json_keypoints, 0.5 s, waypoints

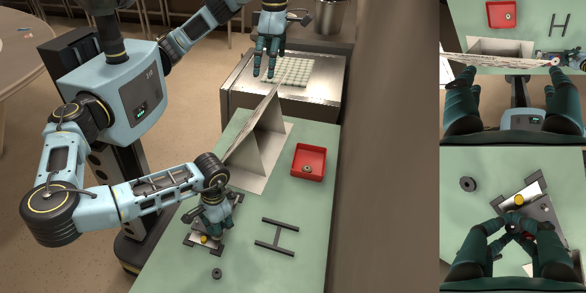R 448 -237 62, 0 0 -100, -86 51 0, 0, tips 18 -7 130, 19 5 130, -19 6 131, -19 -6 130. L 491 88 402, 0 0 -100, 0 -100 0, 112, tips 19 66 131, 19 -66 131, -19 -66 131, -19 66 131. Base. Camera 640 -609 729, -30 68 -67, 93 37 -5
{"right": {"points": [448.2, -237.1, 181.9, 457.0, -242.1, 61.9, 439.8, -232.0, 61.9], "thumb": [18.4, -7.1, 130.5], "index": [18.6, 4.9, 130.3], "middle": [-18.6, 5.9, 130.7], "ring": [-18.6, -5.9, 130.0]}, "left": {"points": [491.3, 87.3, 521.6, 491.1, 21.7, 401.5, 491.0, 153.4, 401.7], "thumb": [18.6, 66.1, 131.0], "index": [18.6, -66.1, 131.0], "middle": [-18.6, -66.1, 131.0], "ring": [-18.6, 66.1, 131.0]}, "base": [0.0, 0.0, 0.000]}

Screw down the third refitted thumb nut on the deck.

{"right": {"points": [448.4, -237.2, 181.8, 445.0, -246.8, 61.8, 451.7, -227.9, 61.8], "thumb": [18.3, 4.4, 124.1], "index": [18.6, -12.3, 119.9], "middle": [-18.6, -12.2, 120.3], "ring": [-18.6, 11.1, 120.7]}, "left": {"points": [491.5, 87.3, 521.6, 491.1, 21.7, 401.5, 491.1, 153.4, 401.7]}}
